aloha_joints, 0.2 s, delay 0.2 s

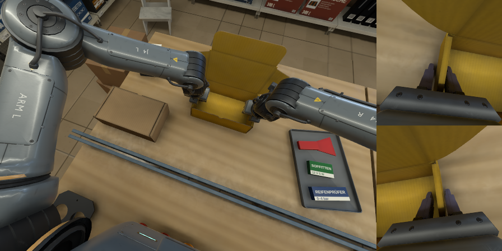R joints 107 25 -123 99 -55 -12 -19, 580 -135 888, 40 1 -91, 2 -100 0, 30. L joints 106 19 -123 96 -55 -9 -14, 576 103 883, 37 -1 -93, 0 -100 1, 28. Torso joints 360. Base. Camera 214 20 1467, 34 13 -93, 34 -94 0
[1.858, 0.331, -2.150, 1.681, -0.965, -0.150, -0.243, 0.30, 1.861, 0.439, -2.145, 1.736, -0.958, -0.205, -0.329, 0.32, 0.360, 0.000, 0.000, 0.000]

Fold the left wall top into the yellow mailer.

[1.859, 0.342, -2.155, 1.712, -0.951, -0.213, -0.230, 0.47, 1.862, 0.440, -2.145, 1.741, -0.959, -0.213, -0.324, 0.32, 0.358, 0.000, 0.000, 0.000]
